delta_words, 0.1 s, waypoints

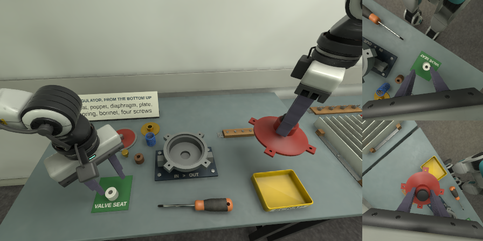R 263 292 271, 0 100 0, -65 0 -76, 47. L -189 421 180, 0 100 1, -71 1 -70, 49. Base. Head 0 46. Camera 489, 0 72 70, 100 0 0

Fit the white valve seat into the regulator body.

R right 0 tipaway 0 close 10 L left 5 down 10 near 11 tipnear 1 B500500500 E499500
